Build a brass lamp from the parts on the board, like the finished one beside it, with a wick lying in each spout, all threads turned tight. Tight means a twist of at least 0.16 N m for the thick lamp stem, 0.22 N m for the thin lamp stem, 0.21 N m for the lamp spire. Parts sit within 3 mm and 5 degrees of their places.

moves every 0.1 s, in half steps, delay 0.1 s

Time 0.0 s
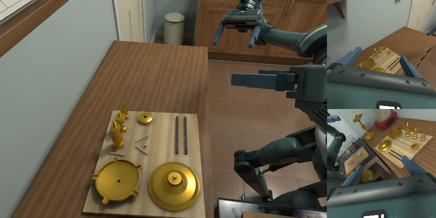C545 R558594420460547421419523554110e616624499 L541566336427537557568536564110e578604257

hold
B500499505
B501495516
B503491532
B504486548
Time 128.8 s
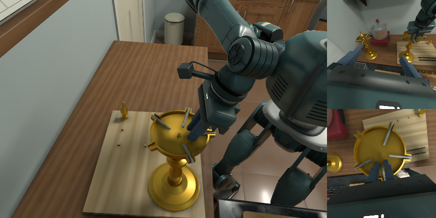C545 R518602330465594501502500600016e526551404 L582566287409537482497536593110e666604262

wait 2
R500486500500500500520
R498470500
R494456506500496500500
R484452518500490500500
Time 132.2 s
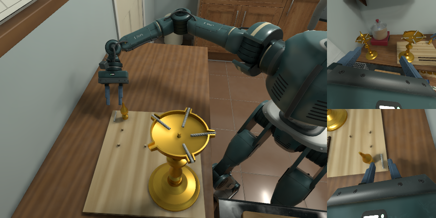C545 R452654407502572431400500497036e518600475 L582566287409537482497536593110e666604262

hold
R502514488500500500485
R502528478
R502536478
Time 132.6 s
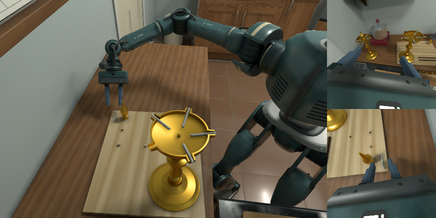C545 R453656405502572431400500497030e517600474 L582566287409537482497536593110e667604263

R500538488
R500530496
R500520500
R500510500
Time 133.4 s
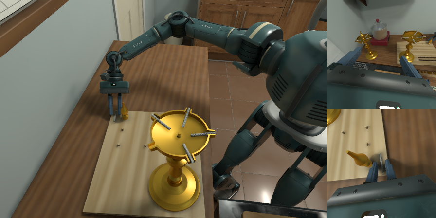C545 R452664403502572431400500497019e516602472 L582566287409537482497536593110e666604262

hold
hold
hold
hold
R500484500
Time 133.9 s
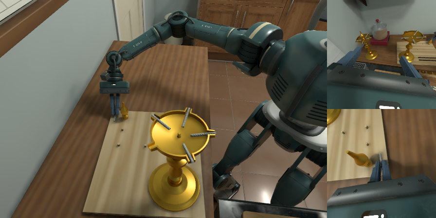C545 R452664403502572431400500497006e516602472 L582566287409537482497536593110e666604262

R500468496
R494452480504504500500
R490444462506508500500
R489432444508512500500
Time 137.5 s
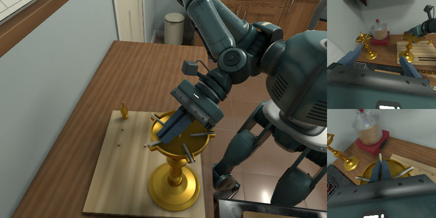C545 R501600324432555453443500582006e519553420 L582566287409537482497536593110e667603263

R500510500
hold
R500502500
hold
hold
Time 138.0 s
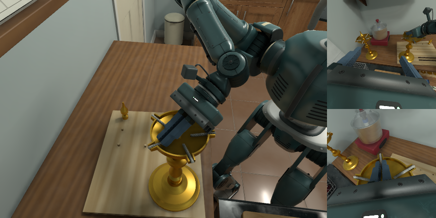C545 R501601324432555453443500582006e519554420 L582566287409537482497536593110e667603263

R500500500500500500510
hold
hold
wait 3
R500486500500500500532
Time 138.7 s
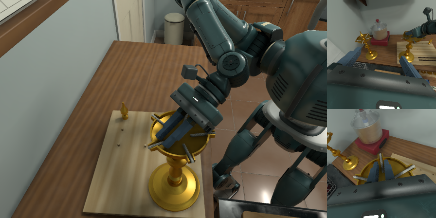C545 R501601324432556453443500582016e519554420 L582566287409537482497536593110e667603263

R498470502500502500500e510486506
R492456510502508496500e514482512
R482454524506514492500e512484514
R461474554510528482500e506492520
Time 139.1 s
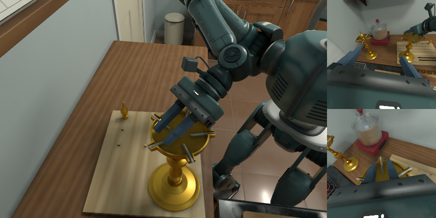C545 R500594325431557456446500584038e521551422 L582566287409537482497536593110e667604263

R443498581514542472500e498500524
R435518593514546466500e488512530
R437530595512542464500e484518534
R443540595510536466500
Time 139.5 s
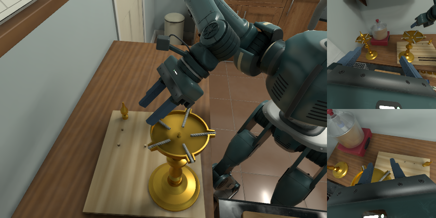C545 R488595342436575481472500596048e519553428 L582566287409537482497536593110e667603263

R451546593506530468500
R457556591504524470500
R461564588504518472500
R465570582504514474500
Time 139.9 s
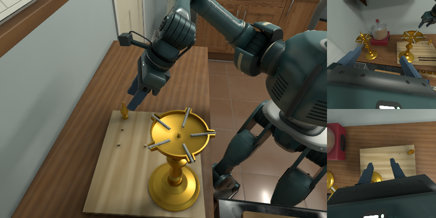C545 R478605362453588496492500600048e514561439 L582566287409537483497536593110e667604263

R467572580502514476500
R469572582500522476500
R469570584498532474500e487556546
R471568582496548472500
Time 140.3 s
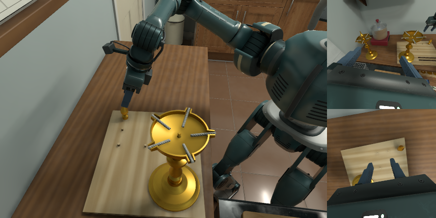C545 R471621379471596502506500600048e511572450 L582566287409537483497536593110e667604263

R471566582494562472500
R473556576490576476500
R475550568488582478500e498542530
R481548548490570484500
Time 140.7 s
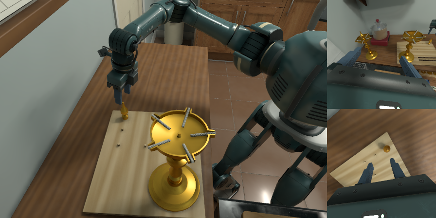C545 R465634396492600504552501585048e510581457 L582566287409537483497536593110e667603263

R488546530492550490500
R496528512496524496500
hold
R500500500
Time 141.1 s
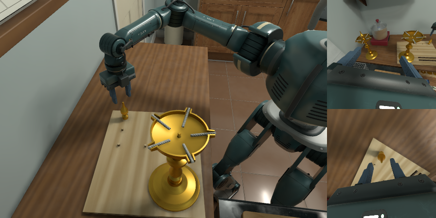C545 R463642401500600500576500565048e510585459 L582566287409537482497536593110e667603263

hold
R500502500
R502518496
R504536494
R502554496
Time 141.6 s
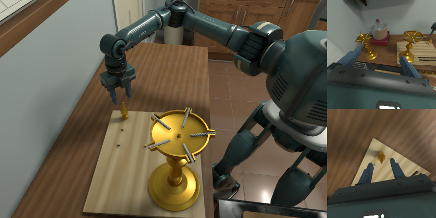C545 R463644401500600500575500566048e510586459 L582566287409537482497536593110e667603263

R502562498
R502556498
R500544498
R500530500
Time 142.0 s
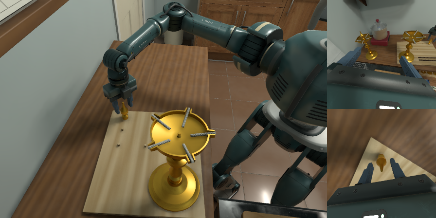C545 R463656400500600500575500566048e509589458 L582566287409537482497536593110e667603263

R500520500
R500508500
R500502500
hold
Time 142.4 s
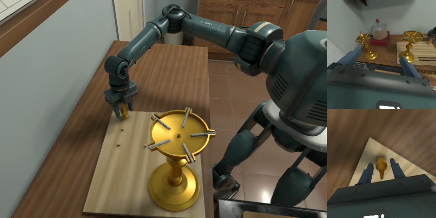C545 R463659400500600500575500566048e509590458 L582566287409537482497536593110e667603263

hold
R500500500500500500460
R500500500500500500460
R500500500500500500460
R500500500500500500462
hold
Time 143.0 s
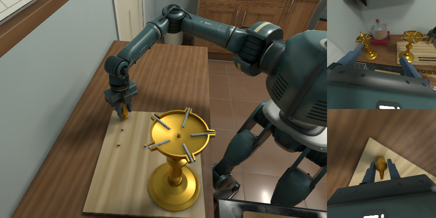C545 R463659400500600500575500566029e509590458 L582566287409537482497536593110e667603263

hold
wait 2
R500486500
R500468498
R504446494500488502500
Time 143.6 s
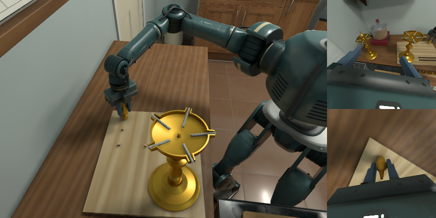C545 R463657400500600500575500566029e509589458 L582566287409537482497536593110e667603263

R508432490502472502500
R516424480504442504500e506470498
R524422466504418506500
R533420458504406508500
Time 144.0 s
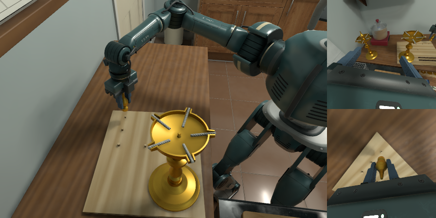C545 R467641396496600502544500590029e510584458 L582566287409537482497536593110e667603263

R535418454502404510500
R539416448500402510500
R541418443500406510500e504468484
R543418439498410510500e504466480
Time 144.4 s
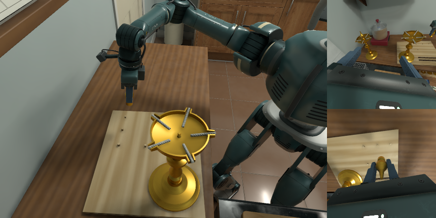C545 R475624385487599497474500597029e511578455 L582566287409537482497536593110e667604263

R547418437496414508500e504468480
R549420435494416506500e502472476
R551424435492418504500e500472470
R551426431494416502500e500472460
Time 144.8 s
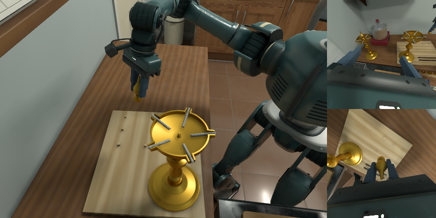C545 R485607372487598485422500563029e511572450 L582566287409537482497536593110e667603263

R551430427496414502500e499472446
R553438425500410500500e499472430
R551444423504406498500e501470414
R547452423510406498500
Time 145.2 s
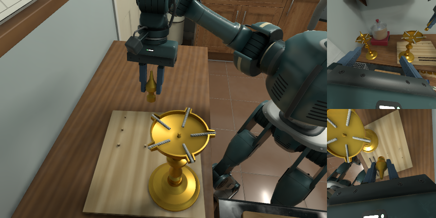C545 R496593356499598480400500502029e511566435 L582566287409537482497536593110e666604262

R543460423516406502500
R537472424518408506500
R533484428520412510500e539472390
R521508446516434510500e533480424
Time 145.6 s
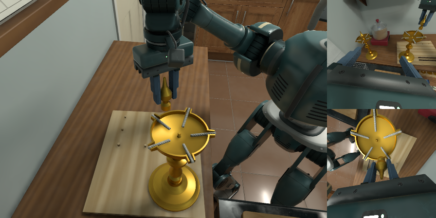C545 R505587339504600495421500439029e516560410 L582566287409537482496536593110e666603262

R512526468510458510500e514496462
R502524486504480506500
hold
hold
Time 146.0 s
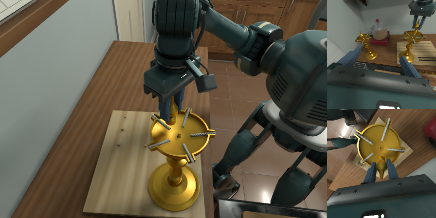C545 R506591335500600500434500425029e518560405 L582566287409537482497536593110e667603263

hold
R510504492498500500500
R522508482496500500500
R526510478496500500500
R522510482496500500500
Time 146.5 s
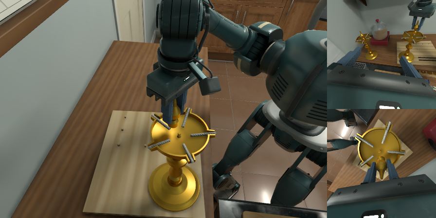C545 R509592333500600499434499425029e518560404 L582566287409537482497536593110e667603263

R514512490
R506514496
R502514500
R500514500
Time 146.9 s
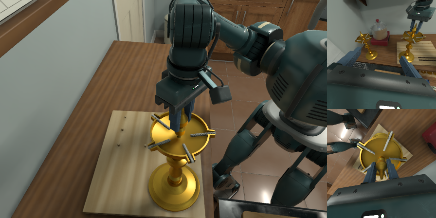C545 R512595331500600497434498425029e517561404 L582566287409537482497536593110e667603263

R500514500
R500512500
hold
hold
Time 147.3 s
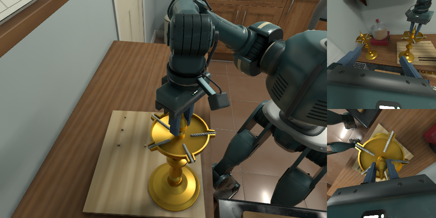C545 R511597331500600497434498425029e517562404 L582566287409537482497536593110e667603263

R500502500500548500500
R500502500500596500500
R502502500502616500500e516478500
R502502502502618500500
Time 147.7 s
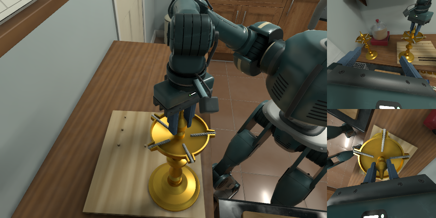C545 R511597331499600498408498461029e518560404 L582566287409537482497536593110e667603263

R502502502502618500500
R502502500502618500500
R502502500502618500500
R502500500502618500500e520478498
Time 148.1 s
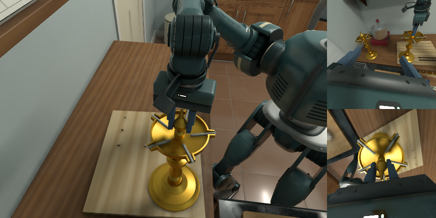C545 R512598331499600499411500545029e521556404 L582566287409537482497536593110e667603263

R502500500500618500500
R502500500500618502500
R502500500500620502500
R502500500500618502500
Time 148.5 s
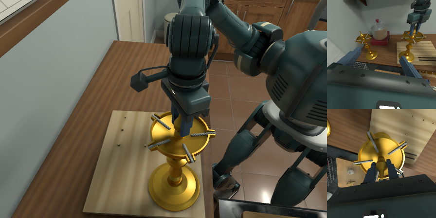C545 R512598331500600500477500597029e525552404 L582566287409537482497536593110e667603263

R500500500500620502500e524478494
R500500500500618502500
R500500500500618502500e510490496
R500500500500618500500
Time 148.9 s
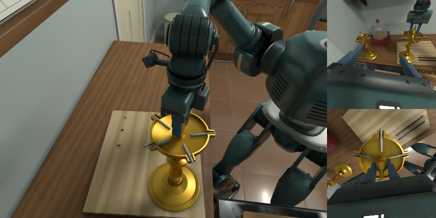C545 R512598330500600500560500580029e529548403 L582566287409537482497536593110e666604262

R500500500500618502500
R500500500500612502500
R500500500500570502500
R500500500500526502500
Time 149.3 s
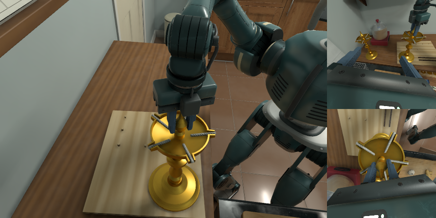C545 R512598330500600500599500511029e532546402 L582566287409537482497536593110e667603262

hold
hold
R500500500500498500514
hold
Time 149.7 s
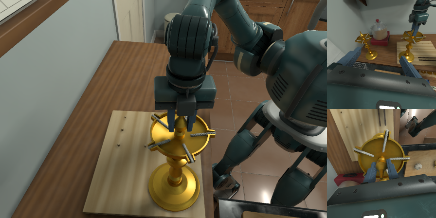C545 R512598330500600500600500506029e532546402 L582566287409537482497536593110e667603262

hold
R500500500500500502500
R500500500500492502500
R500500500500452500500
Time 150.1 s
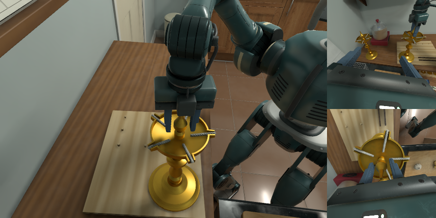C545 R512598330500600500600500507043e532546402 L582566287409537482497536593110e667603263

R500500500500410498500
R498502500500388498500
R498500500500384498500
R500500500500382498500e484516502
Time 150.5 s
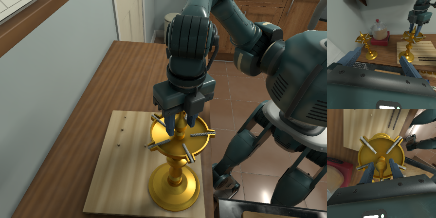C545 R511598330500600500575500567043e527550403 L582566287409537482497536593110e667603263

R500500500500384498500
R502500500500384500500
R500500500500382500500
R500500500500384498500
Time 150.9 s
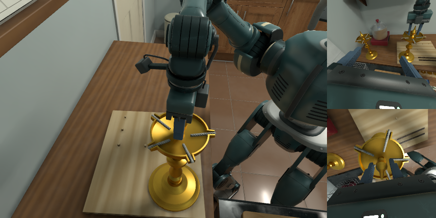C545 R512598330500600500498500600043e523554404 L582566287409537482497536593110e666604262

R500500500500384498500
R500502500500384498500
R500500500500382500500e490514498
R500500500500384500500
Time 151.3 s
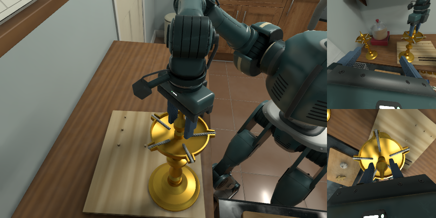C545 R512598330500600500423500564043e520558403 L582566287409537482497536593110e666604262

R500500500500384498500
R500502500502384498500
R500500500500382498500
R500500500500382498500e492512498
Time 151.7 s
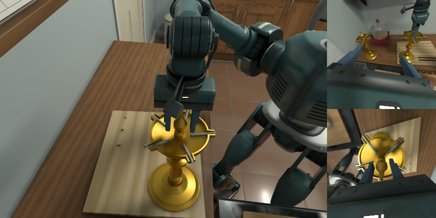C545 R512598330500600500401500483043e518562403 L582566287409537482497536593110e666604262

R500500500500384498500
R500500500500384500500
R500500500500384498500
R500500500500384498500
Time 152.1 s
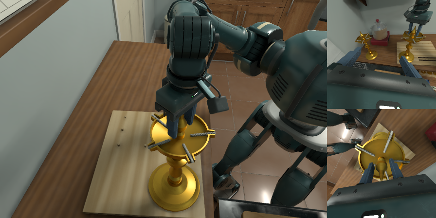C545 R512598331500600500448500414043e516565402 L582566287409537482497536593110e667603262

R500500500500382498500e502498500
R500502500502384500500
R500498500500382500500e500500498
R500500500500382498500e500496502
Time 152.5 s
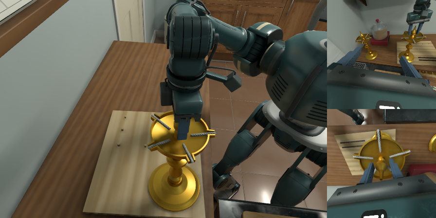C545 R512598330499600500531500405043e516566402 L582566287409537482497536593110e666604262

R500500502500384498500
R500500500500384498500e498506498
R500502500502392498500
R500500500502430500500
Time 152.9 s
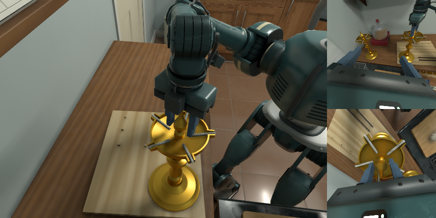C545 R511598331500600500592500461043e515566402 L582566287409537482497536593110e666604262

R500500500500472500500
R500500500
hold
R500500500500502500460
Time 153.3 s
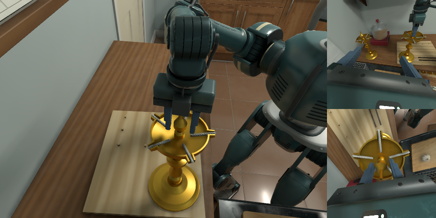C545 R511598331500600500598500482043e515567401 L582566287409537482497536593110e666604262

R500500500500502500460
R500500500500500500460
hold
hold
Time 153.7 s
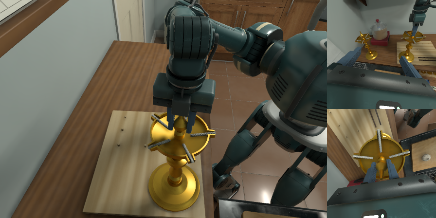C545 R511598331500600500598500481029e515567401 L582566287409537482497536593110e666604262

hold
R502500500500508500500
R500500500500548500500
R500500500500592502500
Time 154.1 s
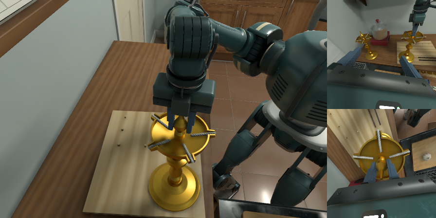C545 R511598331500600500595500468029e515567401 L582566287409537482497536593110e666604262

R500500500500614502500e508482506
R500500500500618502500
R500500500500618502500
R498500502500618504500
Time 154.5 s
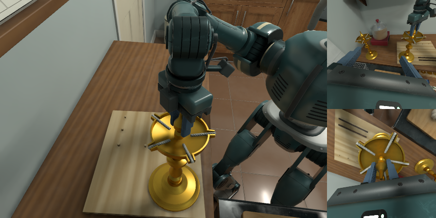C545 R511598331501600500538499407029e517564402 L582566287409537482497536593110e666604262

R498500502502618502500e510480504
R498500502502620502500
R500500502502618502500
R500500502502620502500
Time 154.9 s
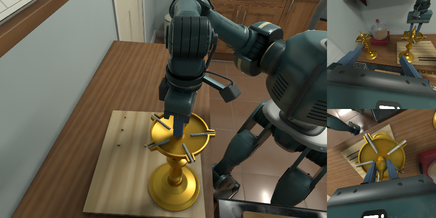C545 R511598331500600500454500411029e518560403 L582566287409537482497536593110e667603263

R500500502500618502500e516478502
R500500502500618502500
R500500502502620502500
R500500502502620502500
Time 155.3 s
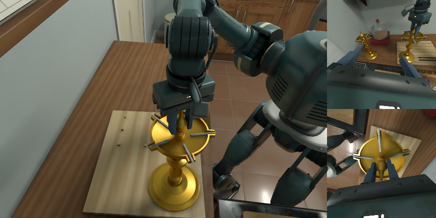C545 R511598331501600500402501479029e521556404 L582566287409537482497536593110e666604262

R500500502500618502500e518476502
R500500502500618504500
R500500502502618504500
R500500502502618502500
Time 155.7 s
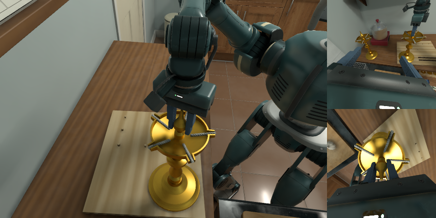C545 R512598331500600500421501561029e525552404 L582566287409537482497536593110e666604262

R500500502502618502500
R500500502502620504500
R500500502502620504500e514486496
R500500502502618502500e504496498
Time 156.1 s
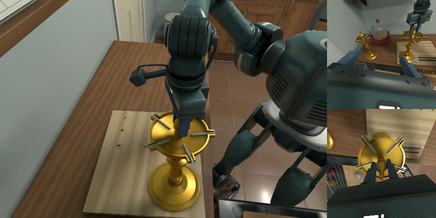C545 R512598331500600499496501600029e528548403 L582566287409537482497536593110e667603263

R500500500502618502500e500502498
R500500500502618502500e500502498
R500500500500618502500e500502498
R500500500500620502500
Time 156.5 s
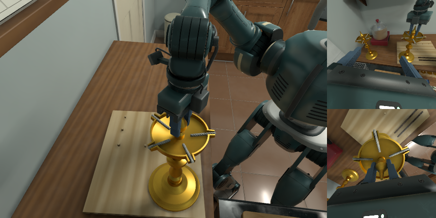C545 R512598331500600500574500567029e528549403 L582566287409537482497536593110e667603263

R500500500500620502500
R498500500500612502500
R498500500500570502500
R498500500500526502500
